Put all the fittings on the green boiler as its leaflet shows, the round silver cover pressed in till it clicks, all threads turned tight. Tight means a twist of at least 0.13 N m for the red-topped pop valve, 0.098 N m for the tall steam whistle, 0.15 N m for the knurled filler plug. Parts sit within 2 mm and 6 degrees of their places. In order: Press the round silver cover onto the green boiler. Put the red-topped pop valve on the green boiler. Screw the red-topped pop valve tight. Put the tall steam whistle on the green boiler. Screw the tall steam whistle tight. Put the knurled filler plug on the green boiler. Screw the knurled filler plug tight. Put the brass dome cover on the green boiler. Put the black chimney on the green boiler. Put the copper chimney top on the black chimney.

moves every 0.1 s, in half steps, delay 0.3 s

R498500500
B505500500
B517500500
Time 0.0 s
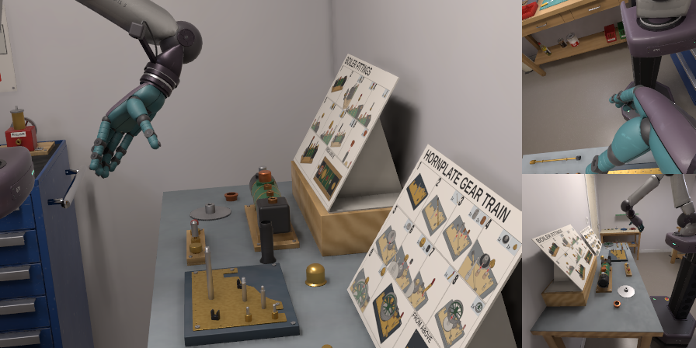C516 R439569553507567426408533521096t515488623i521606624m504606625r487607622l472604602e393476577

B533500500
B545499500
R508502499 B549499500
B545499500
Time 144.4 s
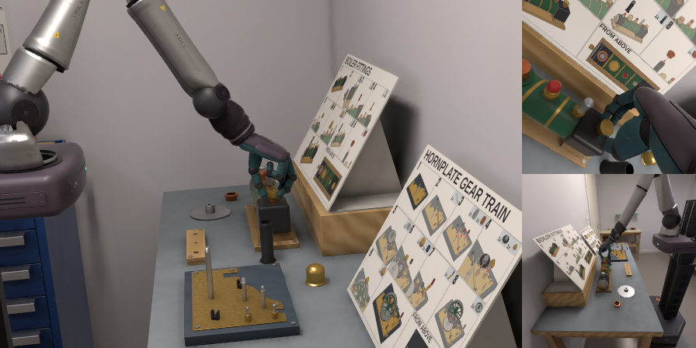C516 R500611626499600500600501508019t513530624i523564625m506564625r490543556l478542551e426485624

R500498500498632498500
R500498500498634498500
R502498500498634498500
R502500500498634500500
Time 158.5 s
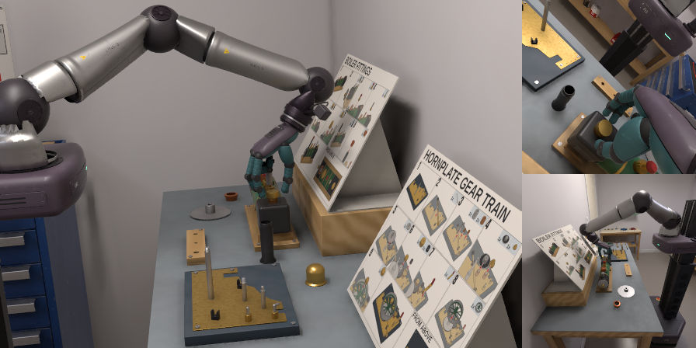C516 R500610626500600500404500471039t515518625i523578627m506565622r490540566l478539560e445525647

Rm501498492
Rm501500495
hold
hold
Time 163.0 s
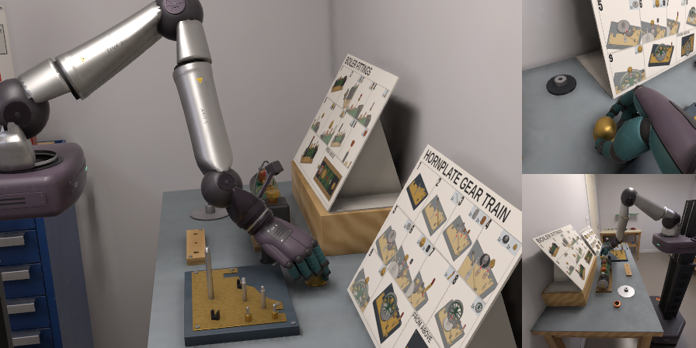C516 R517635573537587533567500425019t515523625i515571626m506544574r490540567l479539560e459517615

R498496498m500500497r500500497
R498484498500498500500t502517496i502483495m500500497r500500497l501501497
R498466500500496500500m500500497r500500497e486472497
R497440506500490498500m500500497r500500497l501501498
R497420514500480498500m500500497r500500497l500500498
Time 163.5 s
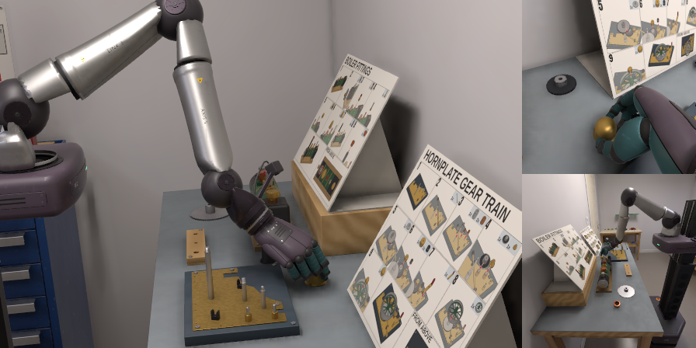C516 R517635573537587533567500425017t515524624i515569625m506544571r490540563l479539557e459517615

R493402533500468500500
R488396557500458500500m500500497r500501497l500500498
R486400585500448500500e429406467
R484410607500442500500e430420473
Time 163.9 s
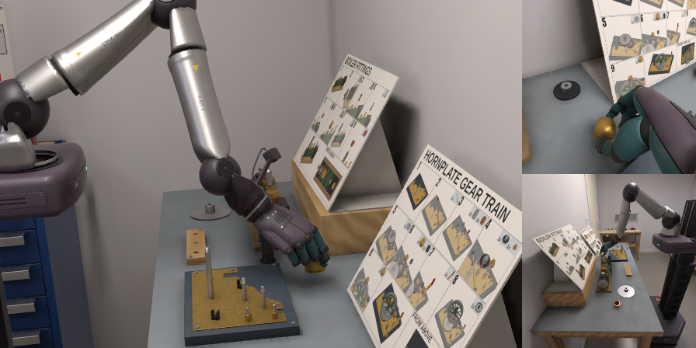C516 R517627574535587535571500429017t515524624i515569625m506544567r490540560l479540554e455509614

R480424623500436500500m500501498r499501499l500501499e438436478
R479434631502432500500e448450481
R479444637502428500500e459464488
R479448639502428500500i502484496r500502499l500501499e470476497
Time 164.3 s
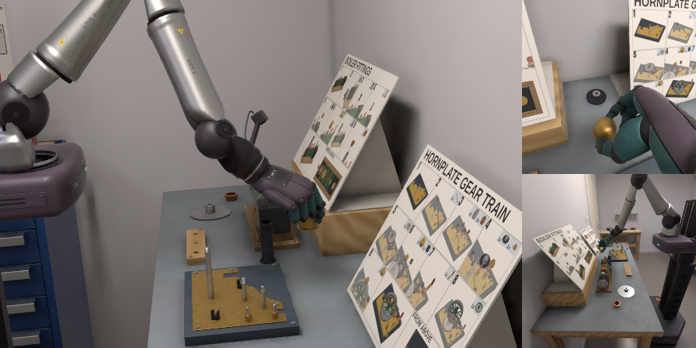C516 R515610587524587543587500451017t515524624i515569625m506544564r490541557l479540552e443493608

R478452641500426502500
R478452643500428502500
R478456643500430502500
R476462642502432500500
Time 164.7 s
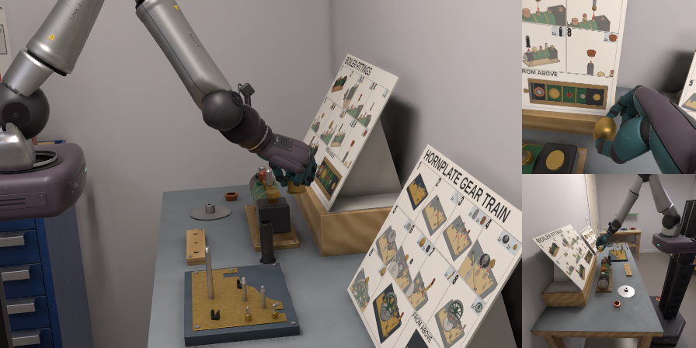C516 R512600611505587549600500491018t515524624i515569625m506545563r490542556l478541551e435485606

R476476642502436500500
R477494638502440500500
R481522619500450500500
R483546591502460500500
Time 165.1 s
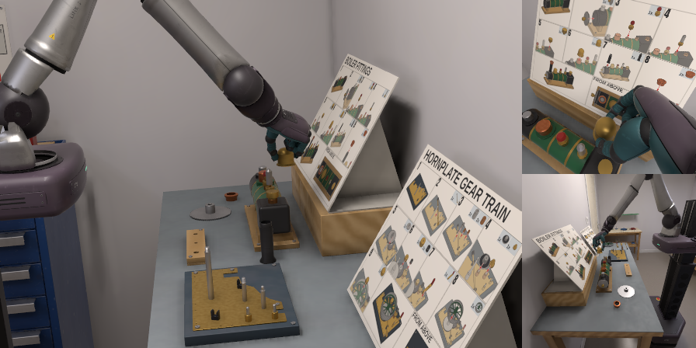C516 R508593636484587546595500532018t515524624i515569625m506545563r490543556l478542551e433484609

R489558555502472500500
R494556525502480500500
R497536508
hold
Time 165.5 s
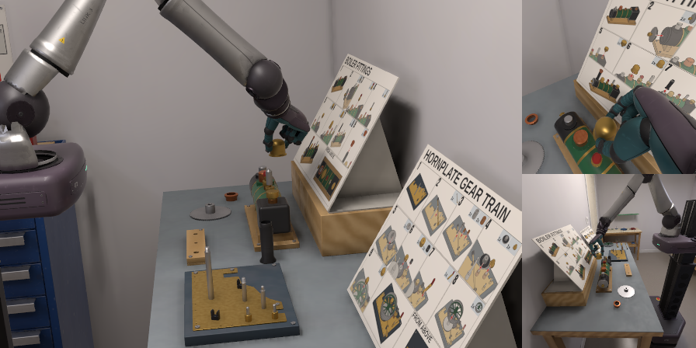C516 R504595657470587539579501561018t515524624i515569625m506545563r490543556l478542551e437490616

hold
hold
R483498504
R471500513498500500500
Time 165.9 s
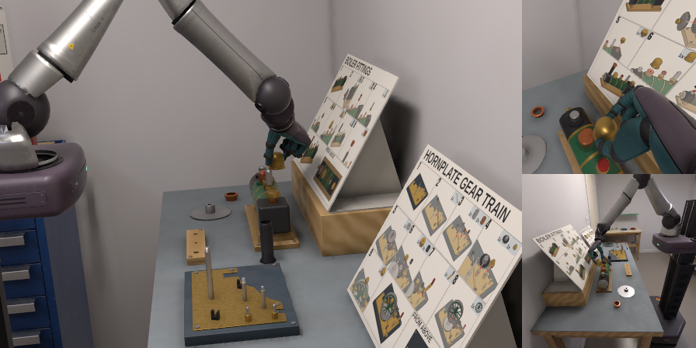C516 R504603661466587536574500568018t515524624i515569625m506545563r490543556l478542551e443495618

R460502518
R460508518
R471522511
R485534505
